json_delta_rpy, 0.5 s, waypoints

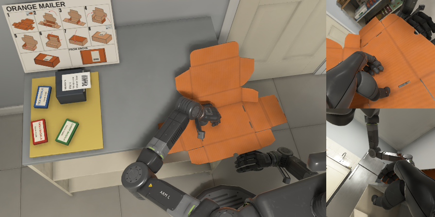R 228 -23 727, 5 94 -32, 3 32 95, 44, tips 14 17 124, 21 76 125, 4 76 125, -12 77 122, -28 78 109. L 427 66 823, 0 3 -100, -1 100 3, 44, tips 15 -16 124, 21 -76 125, 4 -76 125, -13 -77 122, -27 -79 109. Base. Camera 24 412 2048, 39 -15 -91, -30 -95 2

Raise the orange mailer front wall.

{"right": {"position": {"x": 28.2, "y": 11.9, "z": -4.5}, "rotation": {"roll": 0.7, "pitch": -0.3, "yaw": 0.0}, "grip": 0.46, "thumb": {"thumb_x": 0.1, "thumb_y": -0.1, "thumb_z": 0.0}, "index": {"index_x": 0.0, "index_y": 0.1, "index_z": 0.0}, "middle": {"middle_x": 0.0, "middle_y": 0.1, "middle_z": 0.0}, "ring": {"ring_x": 0.0, "ring_y": -0.5, "ring_z": 0.0}, "little": {"little_x": 0.1, "little_y": -0.2, "little_z": -0.1}}, "left": {"position": {"x": -0.4, "y": 0.5, "z": -15.5}, "rotation": {"roll": 0.0, "pitch": -0.1, "yaw": 0.0}, "thumb": {"thumb_x": -0.1, "thumb_y": -0.5, "thumb_z": 0.0}, "index": {"index_x": 0.0, "index_y": -0.6, "index_z": 0.3}, "middle": {"middle_x": 0.0, "middle_y": -0.9, "middle_z": -0.1}, "ring": {"ring_x": 0.0, "ring_y": 0.6, "ring_z": 0.0}, "little": {"little_x": -0.8, "little_y": -0.4, "little_z": 0.0}}, "base": {"forward": 0.0, "left": -0.1, "turn_left": 0.0}}
